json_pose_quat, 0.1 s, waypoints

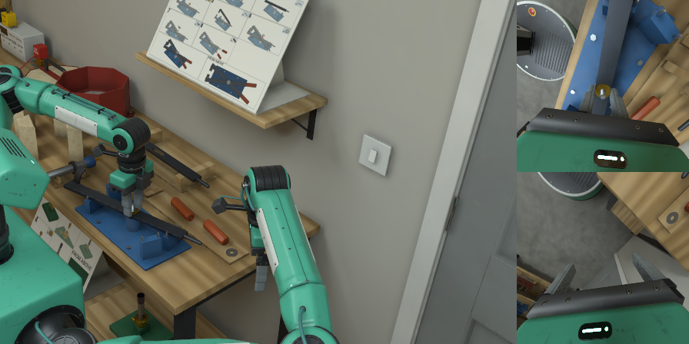R 501 -250 958, -1 1 -100, 64 77 0, 110. L 468 162 892, 0 1 -100, 96 27 0, 29. Base. Camera -256 -941 1830, 62 58 -53, 72 -69 8
{"right": {"position": [0.501, -0.250, 0.958], "rotation": [0.005, -0.342, -0.940, -0.001], "gripper": 0.110}, "left": {"position": [0.468, 0.162, 0.892], "rotation": [0.003, -0.605, -0.796, -0.005], "gripper": 0.029}, "base": [0.000, 0.000, 0.000]}

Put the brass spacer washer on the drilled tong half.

{"right": {"rotation": [0.004, -0.341, -0.940, 0.002]}, "left": {"gripper": 0.040}, "base": [0.000, 0.000, 0.001]}
